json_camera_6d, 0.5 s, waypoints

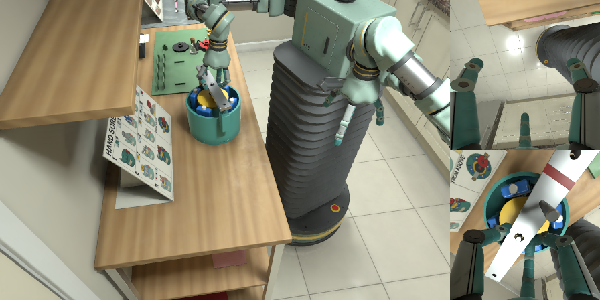R -36 -232 1151, -8 69 72, 93 -21 31, 26, tips 0 -33 147, 6 14 139, -6 14 139. L 324 -76 846, 3 66 75, -47 -65 59, 142, tips 0 82 147, 71 -41 147, -71 -41 147. Base. Camera 1780, -3 -66 -75
{"right": {"position": [-0.036, -0.232, 1.151], "rotation": [-0.365, -0.695, 0.619, 0.927, -0.211, 0.309], "gripper": 0.026, "thumb": [0.000, -0.033, 0.147], "index": [0.006, 0.014, 0.139], "middle": [-0.006, 0.014, 0.139]}, "left": {"position": [0.324, -0.076, 0.846], "rotation": [-0.880, 0.373, -0.294, -0.474, -0.653, 0.590], "gripper": 0.142, "thumb": [0.000, 0.082, 0.147], "index": [0.071, -0.041, 0.147], "middle": [-0.071, -0.041, 0.147]}, "base": [0.000, 0.000, 0.000]}

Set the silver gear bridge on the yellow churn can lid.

{"right": {"position": [-0.036, -0.227, 1.157], "rotation": [-0.365, -0.696, 0.619, 0.927, -0.211, 0.310], "gripper": 0.011, "thumb": [0.000, 0.005, 0.128], "index": [-0.012, -0.007, 0.123], "middle": [0.012, -0.007, 0.123]}, "left": {"position": [0.324, -0.076, 0.846], "rotation": [-0.880, 0.373, -0.294, -0.474, -0.653, 0.591], "gripper": 0.142, "thumb": [0.000, 0.082, 0.147], "index": [0.071, -0.041, 0.147], "middle": [-0.071, -0.041, 0.147]}, "base": [0.000, 0.000, 0.000]}
